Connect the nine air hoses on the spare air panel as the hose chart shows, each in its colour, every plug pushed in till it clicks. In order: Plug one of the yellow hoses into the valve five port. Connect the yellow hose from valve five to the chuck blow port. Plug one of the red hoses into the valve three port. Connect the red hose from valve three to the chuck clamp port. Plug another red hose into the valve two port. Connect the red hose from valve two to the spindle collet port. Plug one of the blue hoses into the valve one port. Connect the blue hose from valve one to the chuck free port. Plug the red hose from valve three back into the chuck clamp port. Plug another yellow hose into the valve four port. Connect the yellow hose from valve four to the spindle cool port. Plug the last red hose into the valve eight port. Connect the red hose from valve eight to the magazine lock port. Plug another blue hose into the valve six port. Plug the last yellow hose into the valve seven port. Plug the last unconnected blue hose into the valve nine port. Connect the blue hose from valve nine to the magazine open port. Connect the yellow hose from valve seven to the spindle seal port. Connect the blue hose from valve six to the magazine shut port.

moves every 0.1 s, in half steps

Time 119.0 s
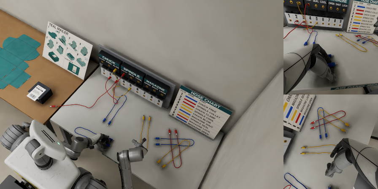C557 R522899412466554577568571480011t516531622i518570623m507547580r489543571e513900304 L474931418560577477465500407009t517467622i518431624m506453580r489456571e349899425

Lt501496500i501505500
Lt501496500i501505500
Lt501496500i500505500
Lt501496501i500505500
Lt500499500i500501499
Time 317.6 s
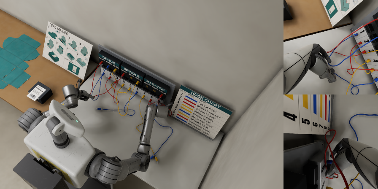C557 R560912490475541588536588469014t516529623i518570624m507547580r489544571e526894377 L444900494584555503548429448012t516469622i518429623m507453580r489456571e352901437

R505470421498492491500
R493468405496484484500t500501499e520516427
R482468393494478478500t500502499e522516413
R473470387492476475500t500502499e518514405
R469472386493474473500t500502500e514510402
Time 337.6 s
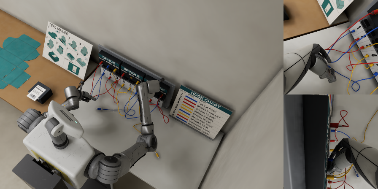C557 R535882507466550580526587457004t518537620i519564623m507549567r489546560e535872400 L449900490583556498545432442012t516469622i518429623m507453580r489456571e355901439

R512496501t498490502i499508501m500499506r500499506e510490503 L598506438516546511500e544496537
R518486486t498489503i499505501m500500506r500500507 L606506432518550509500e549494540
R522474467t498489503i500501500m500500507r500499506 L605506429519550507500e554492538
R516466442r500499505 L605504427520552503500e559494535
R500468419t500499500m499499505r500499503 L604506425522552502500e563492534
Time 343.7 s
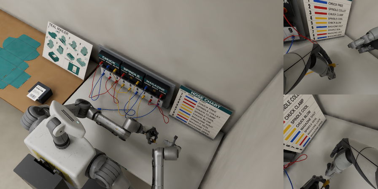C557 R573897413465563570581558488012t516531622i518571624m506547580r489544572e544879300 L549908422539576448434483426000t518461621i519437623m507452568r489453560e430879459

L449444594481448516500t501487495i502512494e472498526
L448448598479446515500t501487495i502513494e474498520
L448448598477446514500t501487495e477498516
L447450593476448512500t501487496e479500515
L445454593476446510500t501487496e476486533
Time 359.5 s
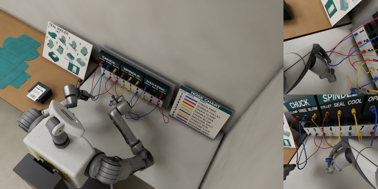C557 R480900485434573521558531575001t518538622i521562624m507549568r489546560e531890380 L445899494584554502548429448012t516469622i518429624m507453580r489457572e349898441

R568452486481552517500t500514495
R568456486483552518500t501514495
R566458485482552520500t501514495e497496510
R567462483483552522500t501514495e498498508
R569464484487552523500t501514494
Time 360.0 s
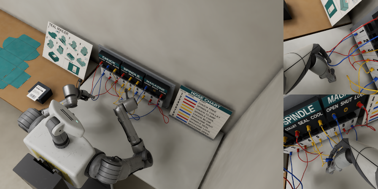C557 R498889483436565541577553535001t518538622i521562624m507549568r489546560e530890380 L445899494584554502548429448012t516469622i518429624m507453580r489457572e349898441

R569468484491552525500t501514494
R567470483493552527500t501514495
R567474483494550528500t501514495
R566478485496550528500t501514495
R566480485498552529500t501514495e485508502
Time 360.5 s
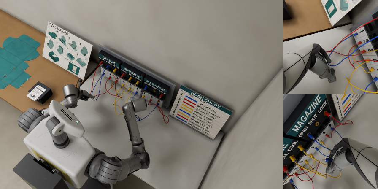C557 R516881480446554565569573497001t518538622i521562624m507549568r489546560e525893380 L445899494584554502548429448012t516469622i518429624m507453580r489457572e349898441

R566480485503552528500t501514495e505502491
R568482488505550526500t501514495e514498487
R572488495507548527500t501514494e502502494
R569498515507540521500t501514494e494500507
R558512539505526512500t501514495e500492516
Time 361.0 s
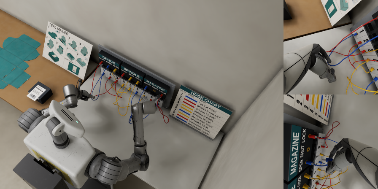C557 R535878480467539586543587476001t518538622i521562624m507549568r489546560e525893379 L445899494584554502548429448012t516469622i518429624m507453580r489457572e349898441

R547520548503512505500t501514495
R535522545t501514495
R521514531502502499500t501514495
R507504512t501514495
Rt501514495
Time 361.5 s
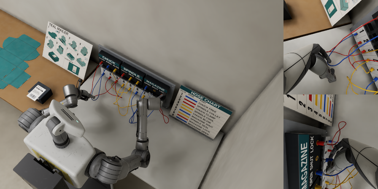C557 R543882490471537588540589475001t518538622i521562624m507549568r489546560e526891383 L445899494584554502548429448012t516469622i518429624m507453580r489457572e349898441

Rt501510496i499490495r499501500
Rt501506498i499494497
hold
Rt500506498
hold
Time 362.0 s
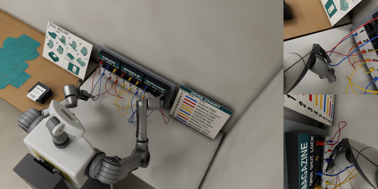C557 R543882490472537588540588476002t518538622i519563624m507549568r488547560e526891383 L445899494584554502548429448012t516469622i518429624m507453580r489457572e349898441

hold
R503496503495502503500t500508498i501492496
R506494510492502506500t501513495i502487493m500500501r501499501
R508492515490504506500t501516494i503484491
R508494515493504504500t501514495i503486493
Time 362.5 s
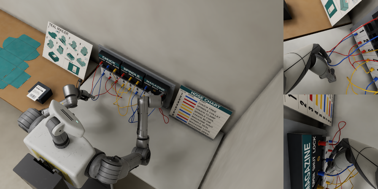C557 R544882492472541587537588471001t518539622i521562624m507549568r489546561e527888387 L445899494584554502548429448012t516469622i518429624m507453580r489457572e349898441

R507496512495502503500t501515494i500484491m500500499r500501500
R505496512t502519492i498482490
R506496510t502522490i502479487
R508498510t503525489i505476485
R508496508t503527487i505474483
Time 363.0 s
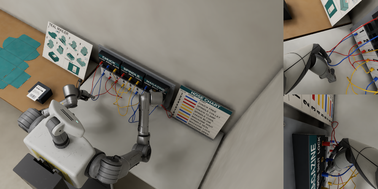C557 R546882495472542586535588468000t518539622i520562623m507549568r489547560e528885390 L445899494584554502548429448012t516469622i518429624m507453580r489457572e349898441

R506496508t504530485i506472480
Rt504530485
Rt504530485
Rt503530485i506473481
Rt503530485
Rt503530485
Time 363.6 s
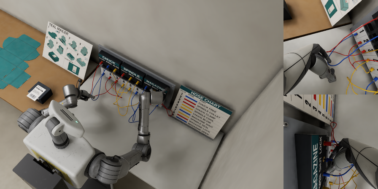C557 R546881496473542587535588469000t518539622i519561623m507549568r489547560e528885391 L445899494584554502548429448012t516469622i518429624m507453580r489457572e349898441

R507500504t503530485
R511500507t504530485
R512500510t504530485
R512500510t504530485
R513498512t504530485
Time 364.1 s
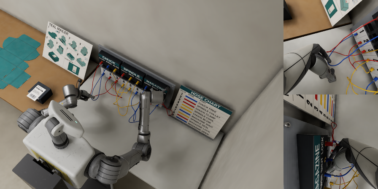C557 R547881497473541587535588469000t518538622i519561623m507549568r489547560e528884391 L445899494584554503547429448012t516469622i518429624m507453580r489457572e349898441

R515500514t504530485
R514500516t504530485
R516500517t504530485
R515500514t504530485
R515498514t504530485
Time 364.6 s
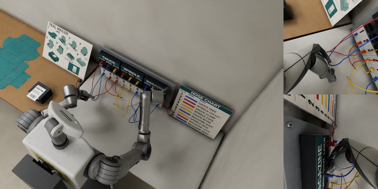C557 R548881499473541587534589469000t518538621i519561622m507549568r489547560e528883392 L445899493584554503547429448012t516469622i518429624m507453580r489457572e349898442

Rt504530486
R515500514t504530486
Rt504530486
Rt504530486i506473483
Rt504530486i506474483
R512500510t502522491i504481489m500499503r500499502
R509498505t500506498i501496498m500498508r500497507
Rt499495500i499508501m500500509r500498507
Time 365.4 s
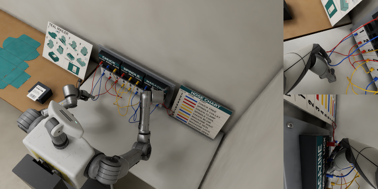C557 R548881499473541587534589469001t518537621i519562622m507547573r489545565e528884392 L445899494584554502548429448012t516469622i518429624m507453580r489457572e349898442

Rt499493501i499510502m500500508r500499506
Rt499493501i499510502m499500505r500499505
R502496499t499495502i499506501m499500502
Rt499495501m500500502
R501496496m500500501
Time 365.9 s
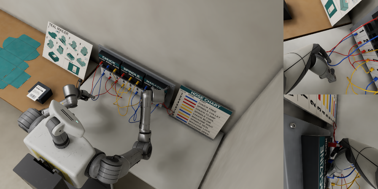C557 R549881499473542587535588469014t516530622i517574624m507547580r489543571e529883393 L445899494584554502548429448012t516469622i518429624m507453580r489457572e349898441

R507490483t499497501i500499500e515498492
R510482463t500500501i500497500
R510476442t500502500i500497499
R505474429i500497499
R490478414t500502499
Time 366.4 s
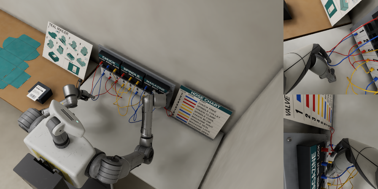C557 R550877487473542587535588469013t516530623i518572624m506547580r489543571e531885387 L445899494584554502548429448012t516469622i518429624m507453580r489457572e349898441

R477486404i500497500e498532446
R477514402497494495500i500498500
R488542409497488487500i500499500
R500570419495482480500
R502584426494478478500
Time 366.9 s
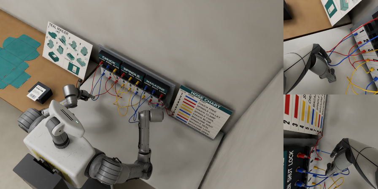C557 R547886465470547583547583470012t516531622i518570624m506547580r489543571e530895368 L445899494584554502548429448012t516469622i518429624m507453580r489457572e349898441

R494572417496478476500
R479552403498482479500e491524381
R469536394497484481500e487518380
R466524397498486483500e481514387
R471516417499490487500e483508412
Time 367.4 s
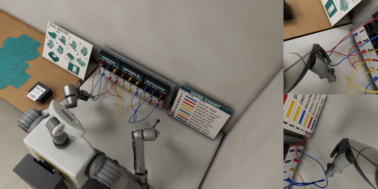C557 R541898439468554577566572477012t516531622i518570624m506547580r489543571e527901337 L445899494584554502548429448012t516469622i518429624m507453580r489457572e349898441

R481510443500492492500
R489504472
hold
hold
hold
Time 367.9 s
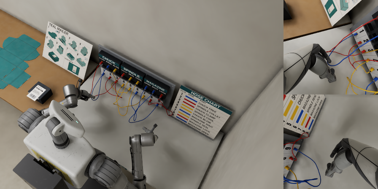C557 R539899434467555576568570479012t516531622i518570624m506547580r489543571e525902329 L445899494584554502548429448012t516469622i518429624m507453580r489457572e349898442

L479496492499510504500
L460492487493518509500
R499498498 L439490481490528514500
L427488478489534518500
L421488476488536520500
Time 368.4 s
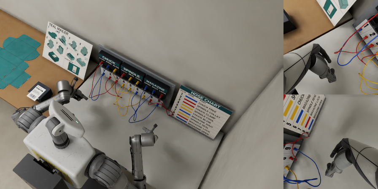C557 R539899434467555576568570479012t516531622i518570624m506547580r489543571e525902329 L432898489576563482544430443012t516469622i518429624m507453580r489457572e338891444

L424486475490536520500e417424529
L436490478491532516500e419416532
L453492483494524513500e442434523
L474494491496514507500
hold
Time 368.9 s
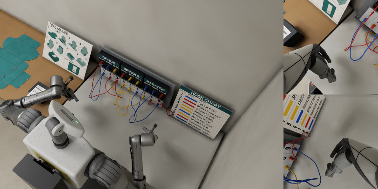C557 R539899434467555576568570479012t516531622i518570624m506547580r489543571e525902329 L419896485563569464539432438012t516469622i518429624m507453580r489457572e322875449

hold
hold
hold
hold
hold
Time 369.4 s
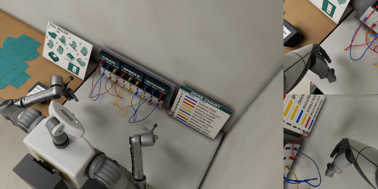C557 R539899434467555576568570479012t516531622i518570624m506547580r489543571e525902329 L419896485563569464539432438012t516469622i518429624m507453580r489457572e322875450

hold
hold
hold
hold
hold
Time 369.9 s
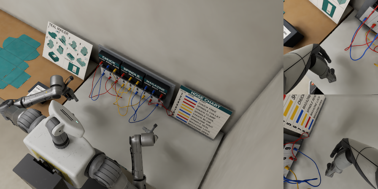C557 R539899434467555576568570479012t516531622i518570624m506547580r489543571e525902329 L419896485563569464539432438012t516469622i518429624m507453580r489457572e322875450

done
